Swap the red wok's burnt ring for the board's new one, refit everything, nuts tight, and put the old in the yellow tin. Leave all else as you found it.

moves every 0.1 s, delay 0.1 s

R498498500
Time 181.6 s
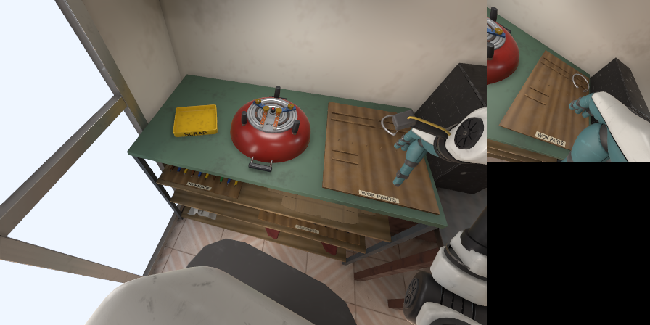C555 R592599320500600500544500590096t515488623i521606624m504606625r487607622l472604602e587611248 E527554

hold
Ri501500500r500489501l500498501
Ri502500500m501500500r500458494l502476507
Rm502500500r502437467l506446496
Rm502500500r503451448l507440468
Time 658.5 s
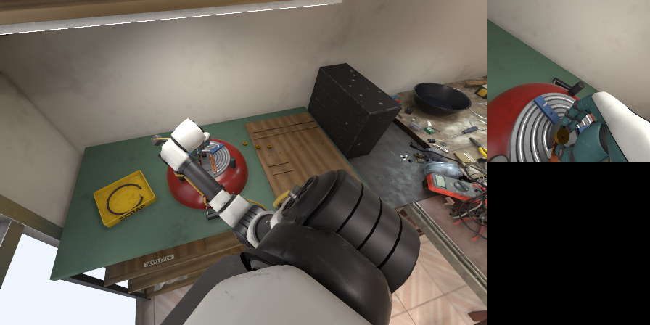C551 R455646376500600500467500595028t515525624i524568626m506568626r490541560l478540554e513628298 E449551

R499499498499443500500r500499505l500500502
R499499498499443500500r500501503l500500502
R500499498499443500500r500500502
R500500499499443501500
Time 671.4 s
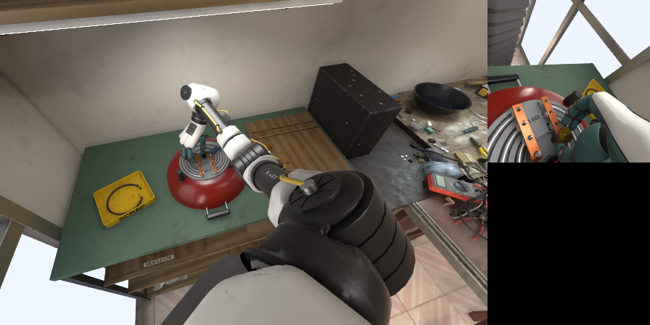C551 R455648376500600500438500422028t515525624i524568625m506568625r490540566l479539560e506604329 E449551

R500498499
R500498499500501500500t500504500i500496500m500495500
Rt500504500i500496500m500495500
R501498498500502500500t500499500i500495500m500500499
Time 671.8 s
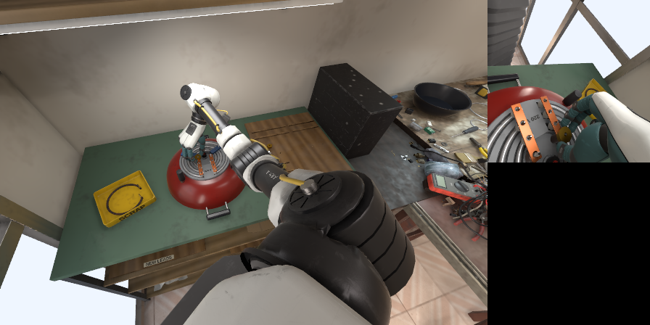C551 R455648376501600499437500422020t515528624i524564625m506563626r490540566l479539560e506603329 E449551

R501498498501503500500t501505499i500498500m500497499
R501499499501508500500t502516496i499495498m499493497r500500498l500501498
R501498499500515500500t503523492i498491496m499488495r500500497l501500497
R501498499500531500500t502521492r500500497l501500497
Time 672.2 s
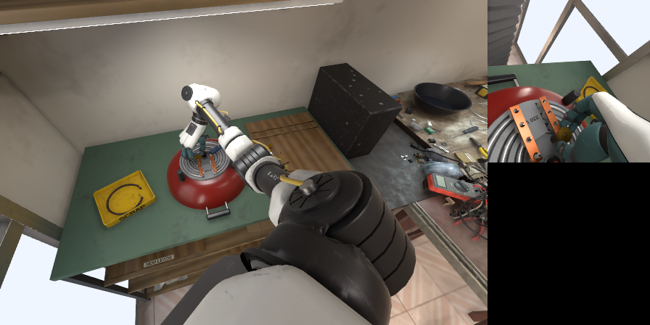C551 R455648376501600500431500427016t515531624i524563625m506562625r490540565l479539559e510606328 E449551

R500498499500546500500t502522492i498488496m500488495r500500497l501501497
R500498498501554500500r500500497l501500497
R500498498500555501500t502524491i497486495m500487494r500500497l500500498
R499498498500555501500t503524491r500500497l500500498
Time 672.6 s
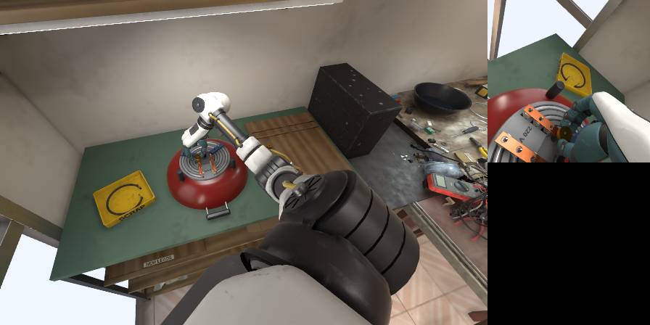C551 R455648376501600500402501481015t514532624i524562625m506561625r490540561l479540555e528614321 E449551

R499498498500554500500r500501497l500500498
R499498499500555500500m499487495l500501498
R499498499500557500500
R499498499501557500500i498487496r499501499l500501499
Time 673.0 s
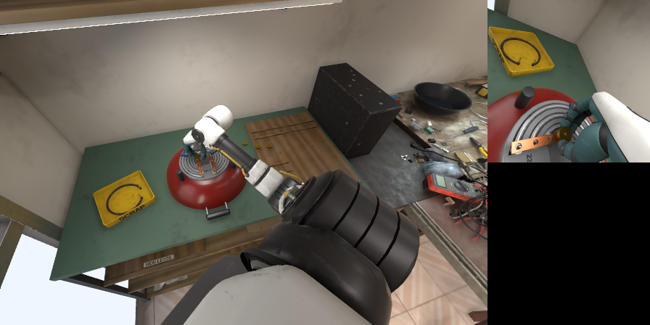C551 R455648376500600499416500554015t514531624i524562625m505561625r490541557l479540552e528624308 E449551

R499498499501558499500
R499498500500558499500
R499498500500556499500t504525490r500501499l500501499
R500498500500550499500
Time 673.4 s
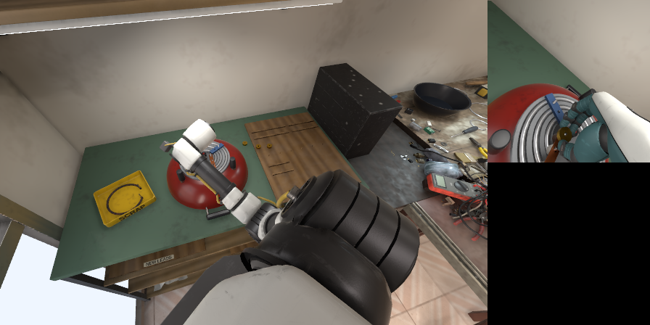C551 R455648376498600499481500598014t513531624i524561625m505560625r490541557l478541552e508628296 E449551

R500498499500541499500
R500498499500526499500
R500498499500511499500
R500497499500503499500
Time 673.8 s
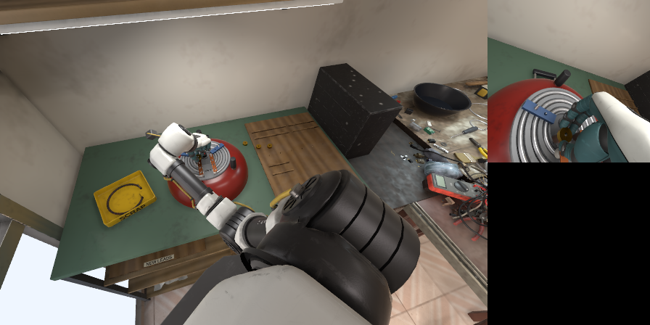C551 R455648376499600501528500596014t512531624i524560625m505560625r490542556l478542551e499625294 E449551

Rt508526490r500501500
hold
R500498499499503499500
R500498499499511499500
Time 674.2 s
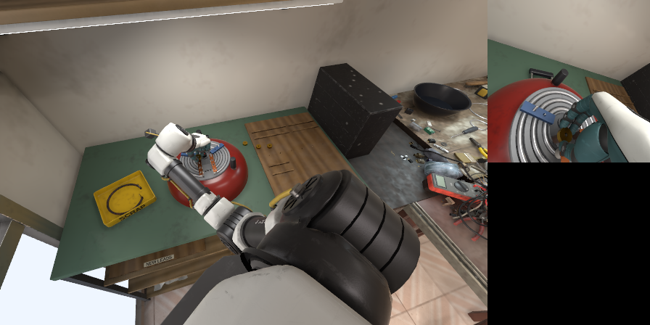C551 R455648376499600501530500596014t512531624i524560625m505560625r490543556l478542551e498625295 E449551

R500498499499519500500
R500498499500522500500
R500498499500519500500t509526490i497488495
R500498499500511499500
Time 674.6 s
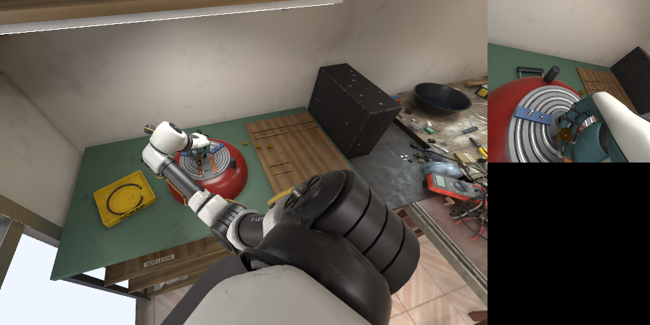C551 R455648376499600500552500586014t512531624i524560625m505560625r490543556l478542551e493622296 E449551

hold
hold
R501498499500509500500
R501498499500518500500t511526490
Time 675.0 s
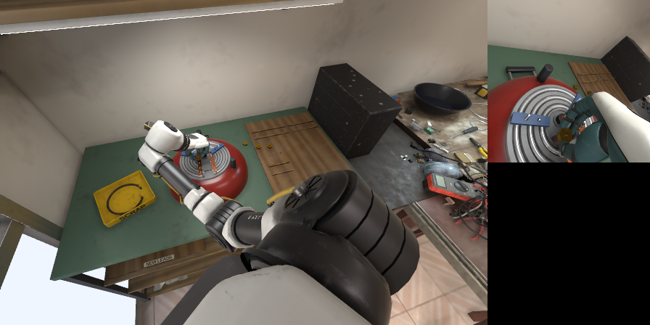C551 R455648376500600501558500582014t512531624i524560625m505560625r490543556l478542551e491621297 E449551

R501498499499522500500
R501498499499521500500
R501497499500514500500
hold
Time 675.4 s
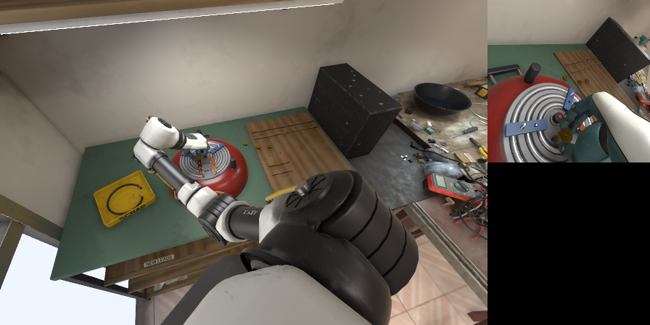C551 R455648376500600500578500563014t512531624i524560625m505561625r490543556l478542551e487617301 E449551

R501498498500502500500t512527490
hold
hold
R500497498500496500500t506514496i498494498m500494497
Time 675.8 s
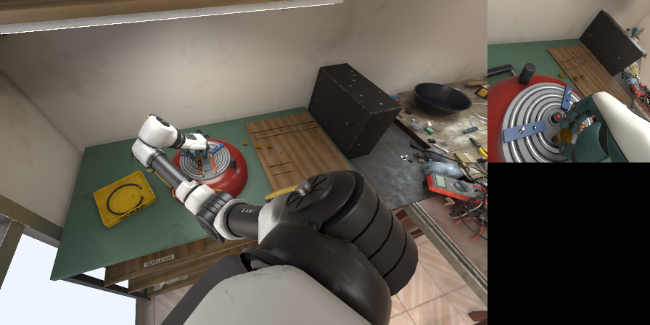C551 R455648376499600500579500561014t512531624i524560625m505561625r490543556l478542551e487617301 E449551

R500496498500490500500t499500500i500499500m500499500
R500495498500474500500t500498500i500502500m500502500
R500495498500458500500t500496500i500504500m500504500
R500496498500449500500t501495500i500507500m500507500r500499502l500499501
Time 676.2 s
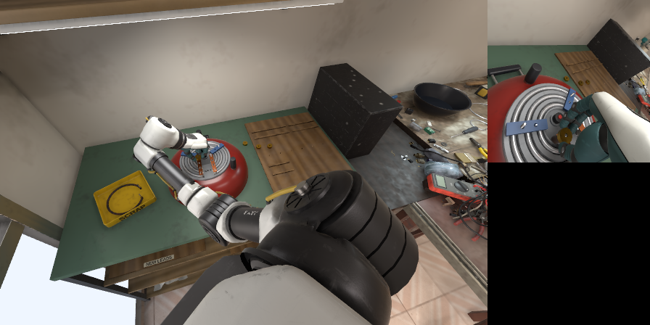C551 R455647376499600500562501579019t512528624i525562625m505563626r490543556l478542551e493622296 E449551

R500498498500448500500t502496500i500505500m501506499r500498504l501497503
R500499499500448500500t502499500i499503500m501503499r500499503l500499504
R500501499500448500500t502500500m501500500r500499506l500499503
R500501499500455500500t501501500l500501504
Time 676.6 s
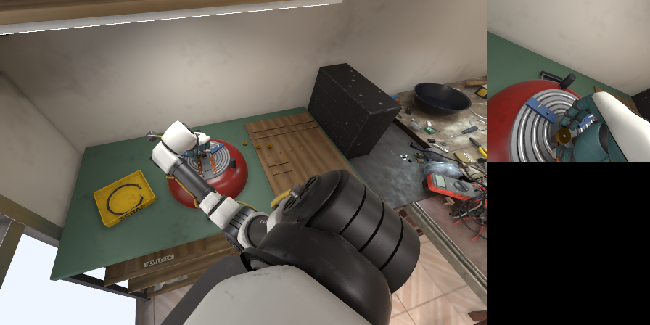C551 R455647376500600499493501600029t514524624i524568625m506569625r490541560l478540554e509627296 E449551

R500501498500464501500t501501500r500499505
R500501498500480501500r500500502l501500502
R500501499500492500500r500500502l500500501
hold
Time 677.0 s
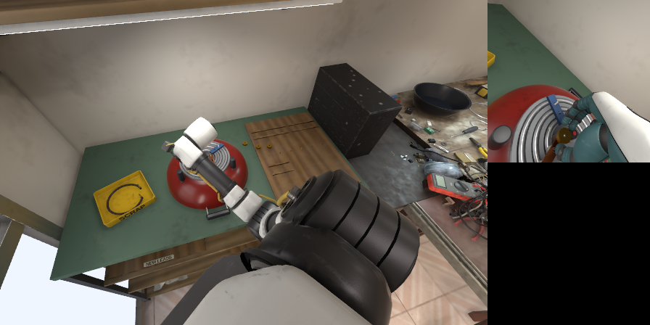C551 R455647376500600500453500588028t515525624i524568625m506568625r490540565l478540558e517627300 E449551

Rl500500501
hold
Rt500499501i500497501m500495500l501499501
Rt500499500
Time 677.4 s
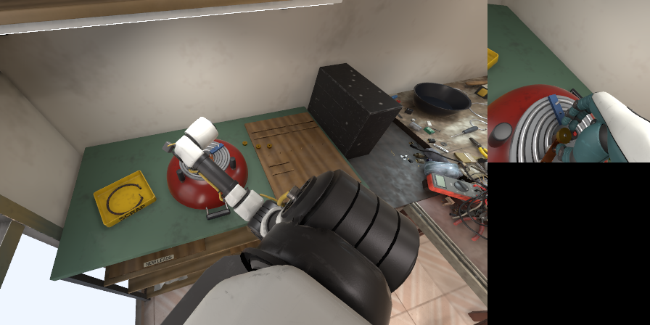C551 R455647376500600500453500588027t515525624i524568625m506568625r490540566l478540559e518627300 E449551

R500500499500501500500i500495500m500495500
Rt501501500i500496500
R499500498500502500500t501508499i500496499m500497499r500500499
R499500498500503500500t502517496i499493498m500494497r500500497l500500498
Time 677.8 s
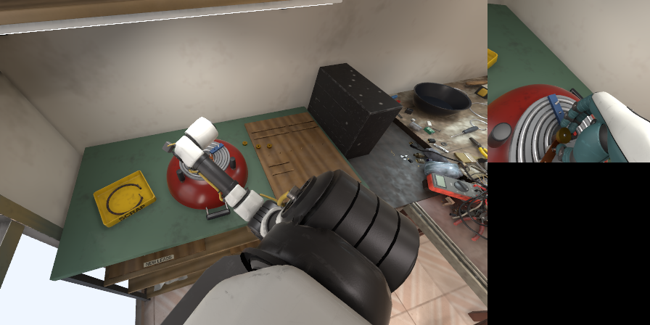C551 R455648376500600500453500588022t514526624i524563626m506563626r490540566l479539559e517627300 E449551

R500499499500506500500t503524492i498489496m499489495
R500498499500510500500t503524492i498489496m499489495r500500497l501500497
R499498499500516500500t503521493r500500497
R500498499500522500500t504523492i498488496m500488495r500500497l501501498
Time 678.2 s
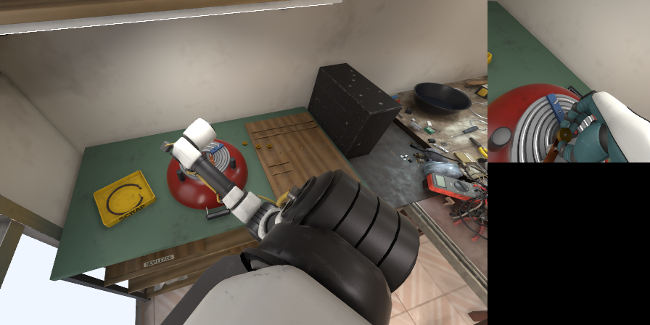C551 R455648376500600499460501592016t513530623i524561625m506562625r490540563l479539557e516628299 E449551

R500498499501524500500t507525491m500487494r500500497l500500498
R500498499501521500500r500500497l500500498
R501498499500514500500i498490496m498486494l500500498
R501498499500507500500r500501497l500501498
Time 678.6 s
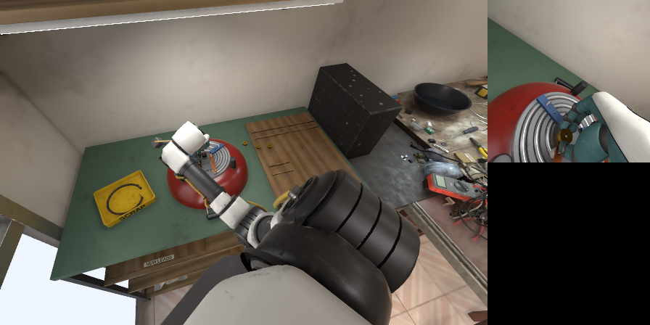C551 R455648376499600500491500600015t512530623i523559624m507563625r490540559l479540554e507628295 E449551

hold
R501498499
Rt509524491r499501499l500501499
R501498499500502500500
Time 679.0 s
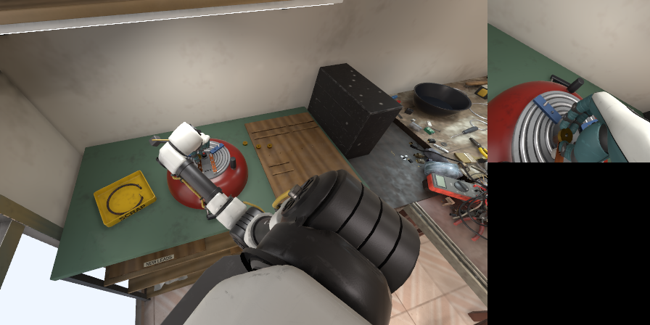C551 R455648376499600500495500600014t512531623i524559625m505561625r490541557l478541552e507627295 E449551

R501498499500509500500
R501498499500516499500r500502499
R501498499500521499500
R501498499500521500500
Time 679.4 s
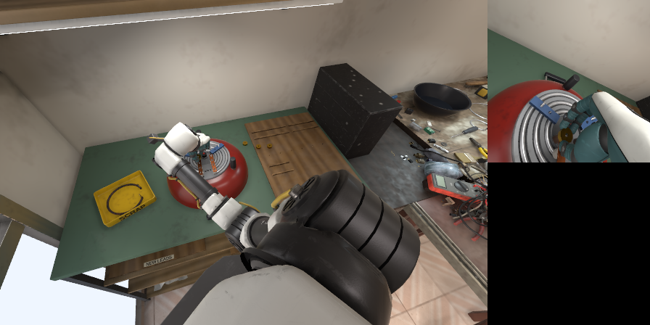C551 R455648376500600500513500599014t512531623i524559624m505562625r490543556l478542551e502626294 E449551

R502498499500515500500
hold
hold
Rt511524491
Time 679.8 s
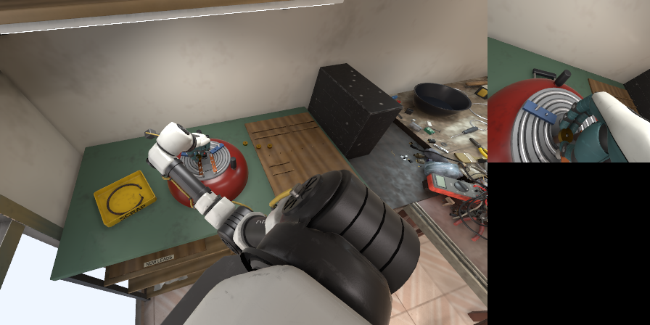C551 R455648376499600500526500597014t511531623i524559624m505562625r490543556l478542551e500625295 E449551

hold
Rt506513496i499495498m501493497
Rt499500500i500499500m500499500
R502498499500500500500t500498500i500502500m500502500
Rt500496500i499504500m499504500
Rt502494500i500508500m500508500r500499502l500499502
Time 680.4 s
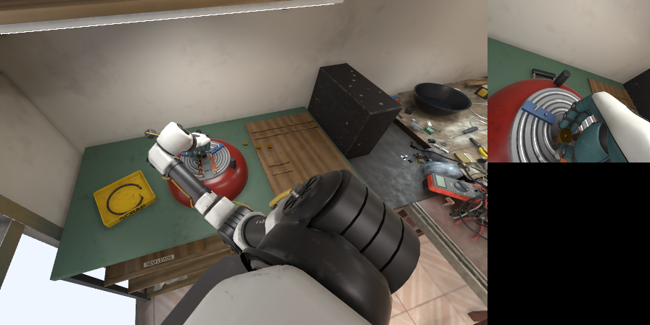C551 R455648376499600500526500597020t511528623i525562625m505564625r490543556l478542551e500625295 E449551

Rt503494500i499509500r500497503l500499504
Rt503496501m501503500r500499505l500499503
R499497498t503499501i499502501m501501500r500499503l501498503
R499489498l501498503
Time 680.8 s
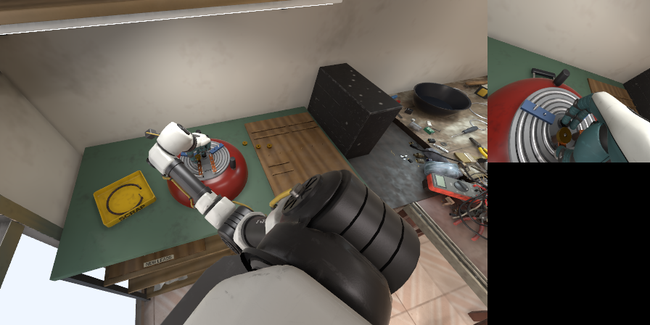C551 R455648376499600500526501597033t514522624i524571625m506570625r490541561l478540555e499625295 E449551

R500481499r500500502l501499503
R504479501r500500502
R511482505500501500500r500500502l500500502
R523488512500502500500r500500502
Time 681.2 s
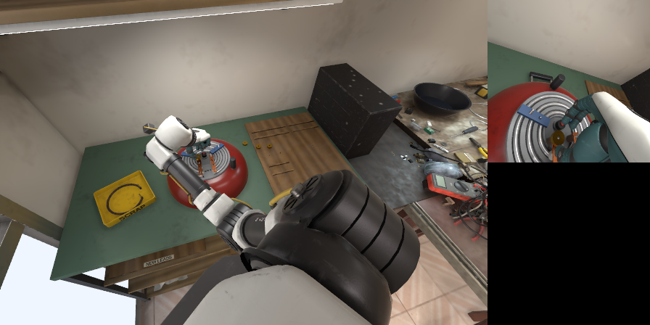C551 R457641377499600500526500597032t515523624i523570626m506571625r490541563l479539558e499624297 E449551

R535495518500503500500r500500502
R545498523500504500500i500501500r500500502
R550498526500504500500
R550498527500504499500
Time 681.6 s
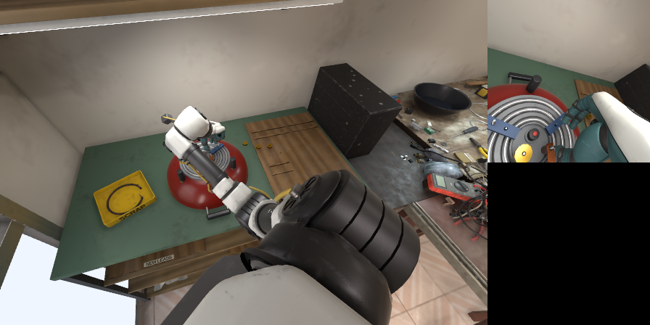C551 R473640386499600499531501595033t515523624i524571626m506571625r490541565l478538559e515624307 E449551

R550498526500504499500
R549500526501504500500
R550504526501504500500
R547513525500504500500
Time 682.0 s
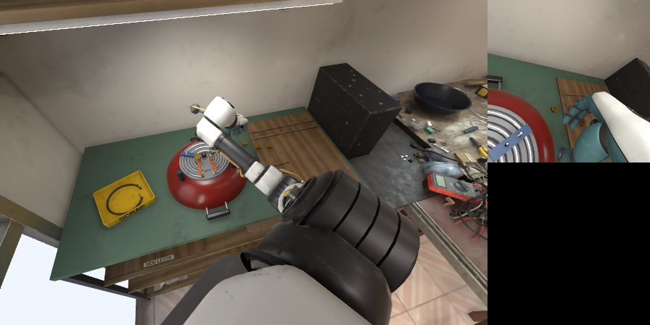C551 R493641398499600500536500593033t515523624i524571626m506571625r490541565l478538559e536617317 E449551

R545520524500504500500
R543526523500504500500
R541529522501503500500
R540531521501503500500
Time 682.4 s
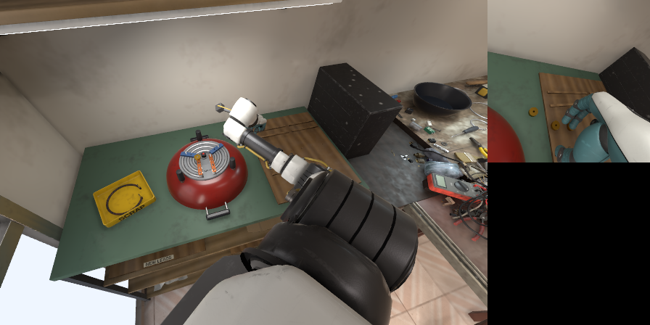C551 R511652408499600499541501591033t515523624i524571626m506571625r490541565l478538559e550610320 E449551

R539531521501504500500
R538530521500504499500
R534528518500503499500
R523524512501503500500
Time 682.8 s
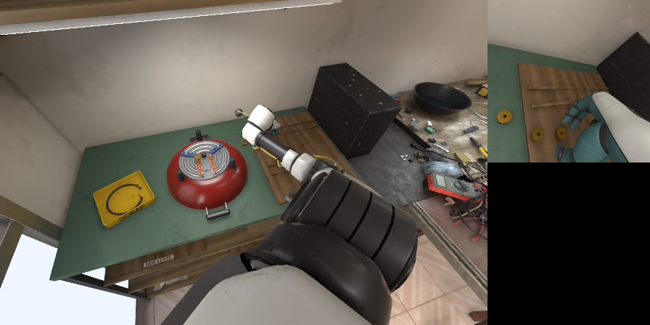C551 R526665417500600499545501589033t515523624i524571626m506571625r490541565l478538559e551609321 E449551

R511519505501502500500
R503511500
hold
hold
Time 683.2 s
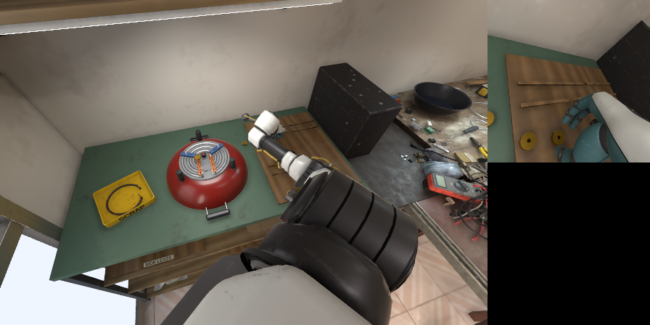C551 R529670418499600500547500588033t515523624i524571626m506571625r490541565l478538559e548610321 E449551

hold
R500505499
R500511500500500499500
R500514499
R500512499
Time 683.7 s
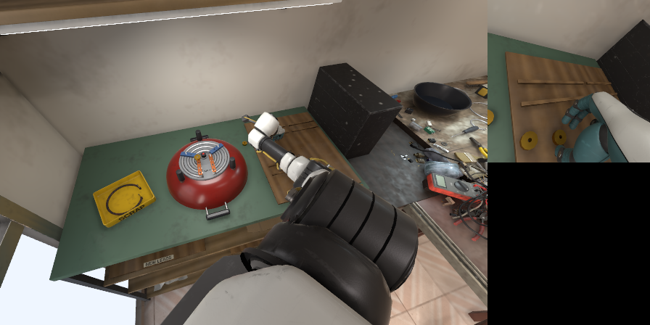C551 R529674418500600500547500588033t515523624i524571626m506571625r490541565l478538559e545611321 E449551

R500507499
hold
hold
hold
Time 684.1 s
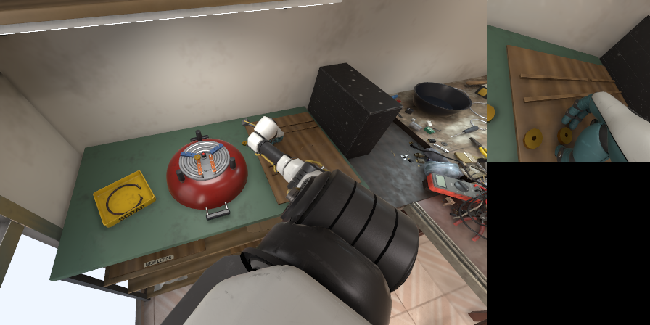C551 R530677419500600500547500588033t515523624i524571626m506571625r490541565l478538559e544612320 E449551

hold
hold
R500497499
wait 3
Rt500511500i500489500m500489500
Rt500504499i500497499m500498499l501501500
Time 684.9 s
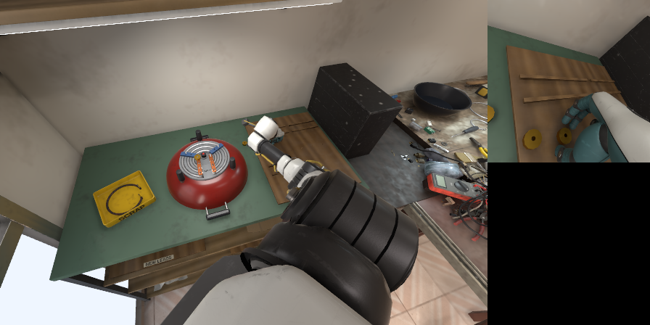C551 R530677419500600500547500588032t515523624i524570626m506570625r490541565l478538559e544612320 E449551

Rt500504500i500495500m500497500
Ri500498500m500499500
Rt500505499i500495499m500496499
Rt501509497i499494498m500495498r500500497l500500498
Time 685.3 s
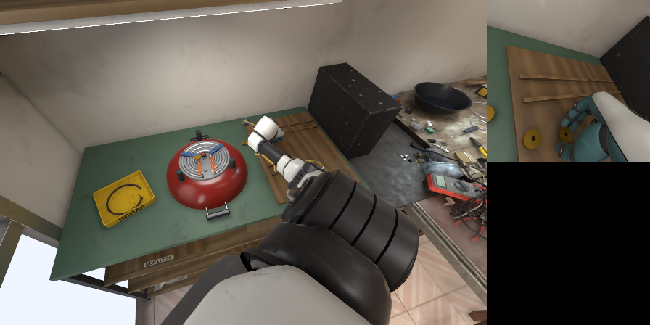C551 R530677419500600500547500588020t515529625i524564626m506565625r490541565l479539559e544612320 E449551

Rt501507498i499496499m500496499
Rr500500497l500500497
Rr500500497
Rt500507499i500496499m500496499l501501498
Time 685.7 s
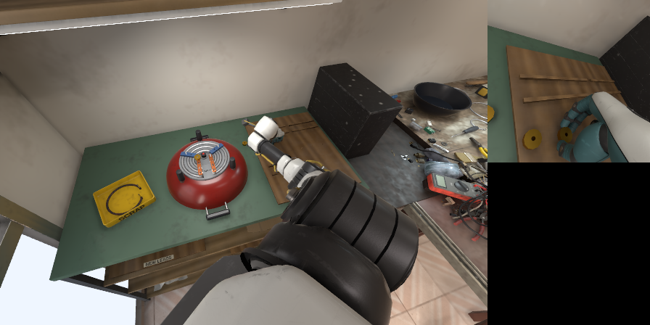C551 R530677419500600500547500588018t515530624i523562625m506563625r490541562l479539556e544612320 E449551

Rr500500497l501501498
Rt500509498i500495499l500501498
Rm500495499r500501497l500500498
Rm500495498l500500498
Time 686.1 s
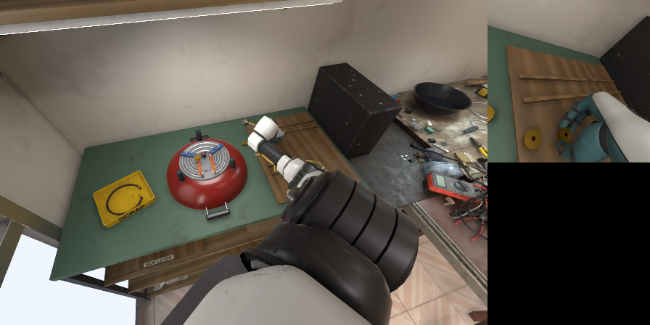C551 R530677419500600500547500588017t515530624i524562625m506563625r490541559l479541554e544612320 E449551

hold
R500497498501499500500t501510498r499501498l500501499
R499489498501498500500
R498481497500497500500
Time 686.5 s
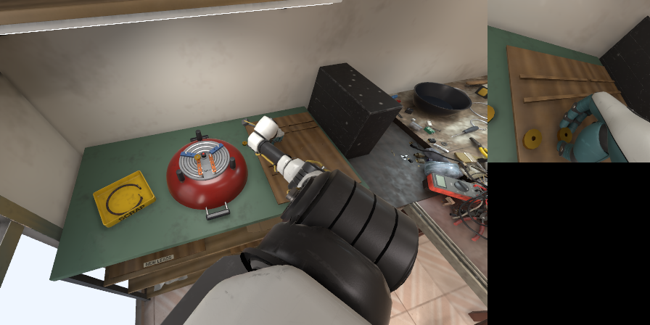C551 R530676418500600500546500589017t515530624i524561626m506563625r490542557l478541552e546612320 E449551

R493477495500491500500
R488480492500484500500
R485482490500480500500
R485483490500480500500t502510497i499495498m500494498r500501499l500501499
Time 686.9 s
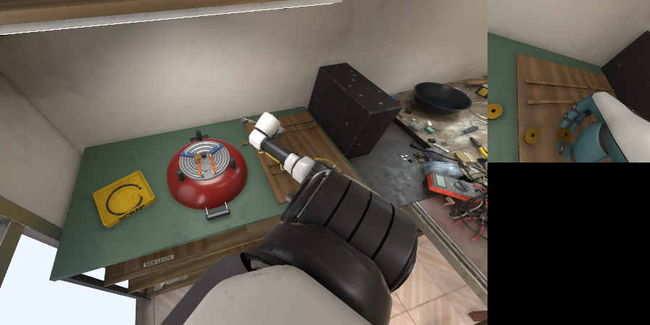C551 R527669417500600501532499595017t515530625i524562626m506563625r490542556l478541552e555608319 E449551

R485484490500480500500t502511497
R485484490499480500500
R485484491499479500500
R485484491500479501500
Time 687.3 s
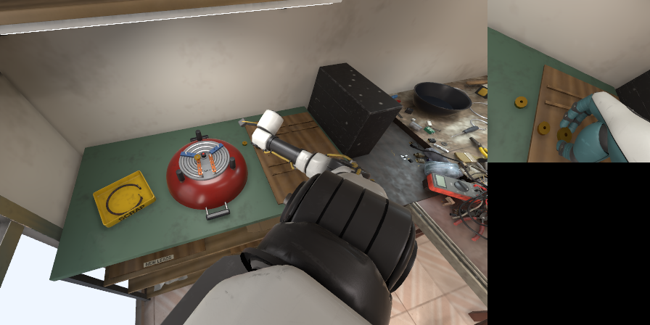C551 R521663413501600500504500600017t516530625i524561625m507563625r490543555l478542551e564602320 E449551

R485485490500480501500
R485484490500480500500
R485484490500480500500
R485484491500480500500
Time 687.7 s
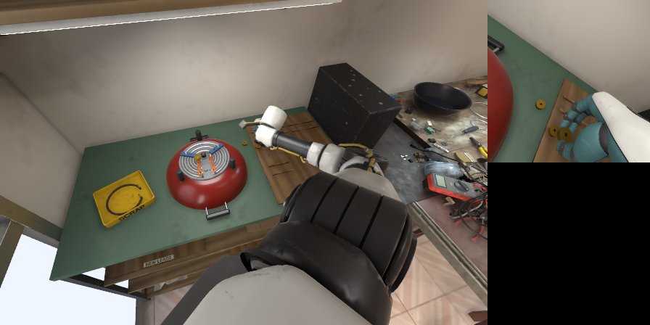C551 R515657409500600501475499597017t516530625i524561625m507563625r490543555l478542551e570593322 E449551

R485484491500479500500
R485484491500479500500
R485484490499479500500
R485485490499480500500
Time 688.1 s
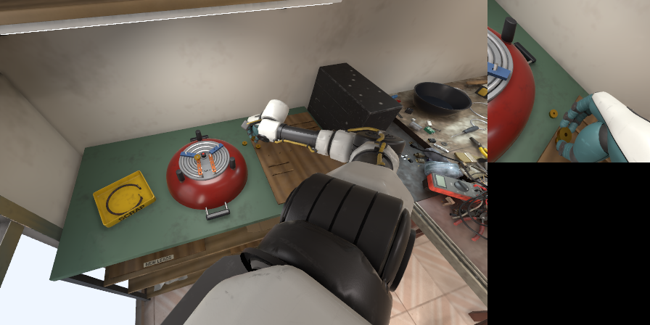C551 R509651406500600501448499586017t516530625i524561625m507563625r490543555l478542551e574582326 E449551

R485484490500480500500
R485484490500480501500
R485485490500480501500
R484486490500480500500
